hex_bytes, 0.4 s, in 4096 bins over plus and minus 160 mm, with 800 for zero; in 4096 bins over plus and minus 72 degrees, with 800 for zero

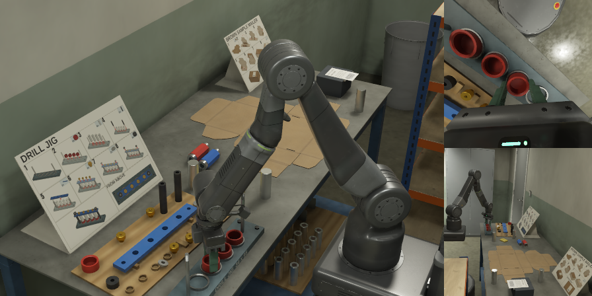R -30 1098 1223, 0 100 0, 26 0 -96, 45. Base. Camera 1147, 0 53 85, 100 0 0

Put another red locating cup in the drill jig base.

801809848800800800B66800800800
